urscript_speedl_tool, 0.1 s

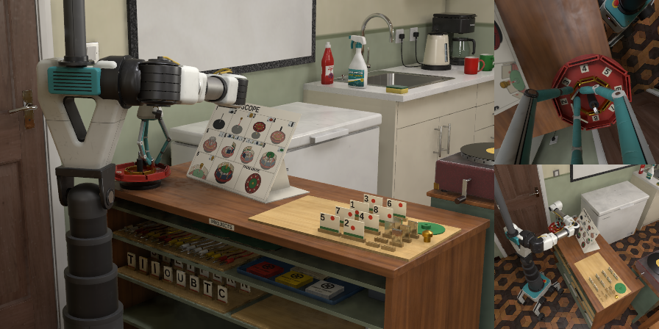R -321 639 2560, 1 100 -1, -100 1 5, 15, tips 0 -15 199, 11 7 199, -11 7 199. Base. Camera 1543, 0 25 97, 100 0 0

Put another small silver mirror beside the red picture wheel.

speedl(in_tool([0.001, 0.009, 0.000, 0.00, 0.00, 0.00]), a=5)
rq_move(229)
set_thumb([0.000, 0.000, 0.000])
set_index([0.008, 0.000, 0.010])
set_middle([0.000, 0.000, 0.000])
set_base([0.000, 0.000, 0.00])
